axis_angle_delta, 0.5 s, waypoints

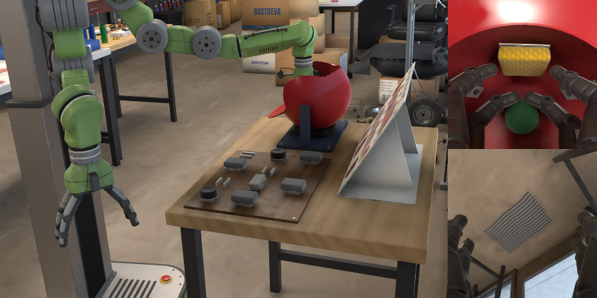R 261 -550 95, 0 0 -100, 78 63 0, 126, tips 18 -74 147, 18 74 147, -18 74 147, -18 -74 147. L 640 301 80, 3 0 -100, 19 98 0, 62, tips 18 40 146, 18 -38 146, -18 -11 142, -18 11 142. Base. Camera 730 -1446 629, -20 91 -36, 98 19 -6

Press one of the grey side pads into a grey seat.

right position: 0.0 0.0 0.0; rotation: -0.97 -0.09 0.24 0.3; ring: 0.0 0.0 0.0
left position: -7.1 -0.1 4.5; rotation: -0.68 -0.58 -0.45 5.9; gripper: 6.2; thumb: 0.0 0.0 0.1; index: 0.0 0.0 0.0; middle: 0.0 -2.6 0.4; ring: 0.0 2.6 0.4
base: 0.0 0.0 0.0
